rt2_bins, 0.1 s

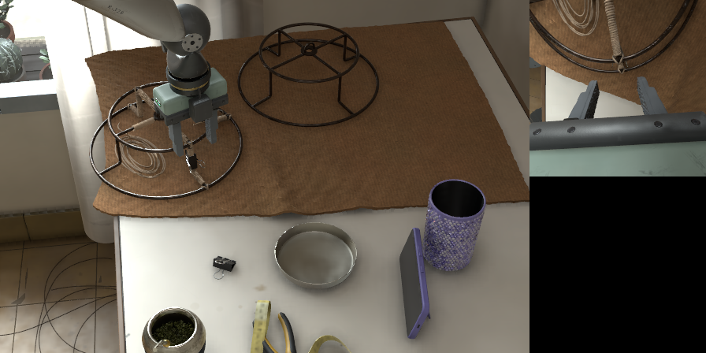R 541 175 110, 0 0 -100, 92 40 0, 51. Camera 542 -939 1090, 7 72 -69, 99 -11 -1

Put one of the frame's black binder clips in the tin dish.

0 128 129 121 128 128 128 137
